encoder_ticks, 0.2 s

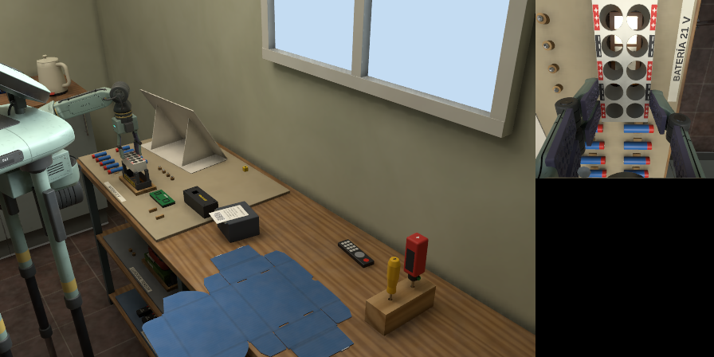R joints -79 108 64 116 -118 -104 62, 592 104 143, 1 0 -100, -96 29 0, 52. Torso joints 562. Base. Camera -561 -1519 980, 69 56 -45, 62 -79 -3
1154,3277,2779,3365,708,868,2757,52,562,0,0,2048

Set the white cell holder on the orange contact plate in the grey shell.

1150,3256,2801,3391,732,886,2749,42,563,0,0,2048
